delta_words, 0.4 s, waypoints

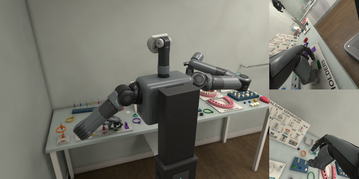R 420 572 1508, -1 100 0, -2 0 100, 17, tips 17 23 124, 26 69 125, 6 44 75, -13 40 67. L -189 884 1290, -1 99 17, -93 5 -37, 19, tips 17 -21 108, 26 -69 109, 6 -45 65, -13 -41 58. Base. Camera 1754, -2 40 92, 100 4 0

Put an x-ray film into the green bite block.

R right 0 close 1t500499500i500499500m500500500r500500500 L left 1 down 7 away 2 tipaway 1 ccw 3 tipleft 3 close 15t501497499i500504499m500500500r500500500 B500500500
